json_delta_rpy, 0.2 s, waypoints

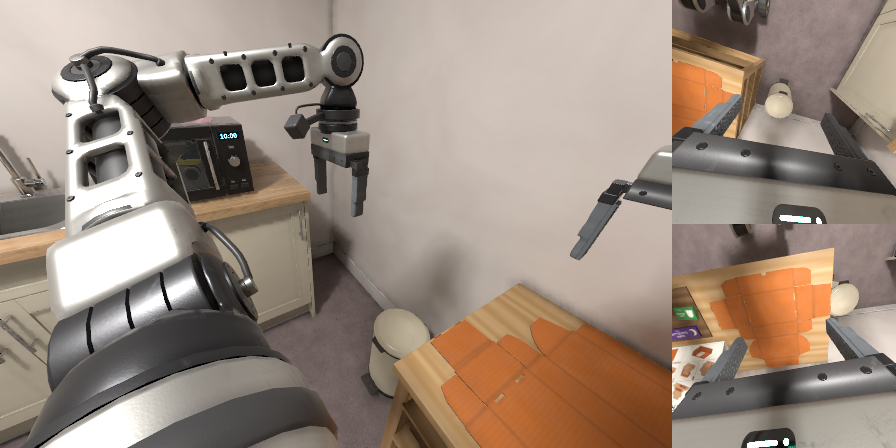R 465 35 382, 0 0 -100, 0 100 0, 110. L 310 405 375, 0 0 -100, 0 100 0, 110. Base. Head 57 30. Camera 90 75 546, 48 72 -50, 84 -55 0

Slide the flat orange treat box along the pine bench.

{"right": {"position": {"x": -0.2, "y": 0.3, "z": 0.1}, "rotation": {"roll": -0.1, "pitch": 0.0, "yaw": 0.0}}, "left": {"position": {"x": -0.3, "y": 0.3, "z": -0.1}, "rotation": {"roll": 0.0, "pitch": -0.1, "yaw": 0.0}}, "base": {"forward": 2.3, "left": -0.1, "turn_left": -2.7}}
